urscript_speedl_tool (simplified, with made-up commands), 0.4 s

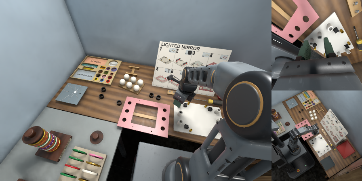R 233 545 349, 0 100 -1, 70 1 72, 41. Base. Head 11 52. Camera 1463, 0 79 61, 100 0 0

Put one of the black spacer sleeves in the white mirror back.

speedl(in_tool([0.232, 0.018, 0.122, 0.00, 0.01, -0.87]), a=5)
rq_move(144)
set_base([0.000, 0.000, 0.000])
set_head([0.00, 0.00])
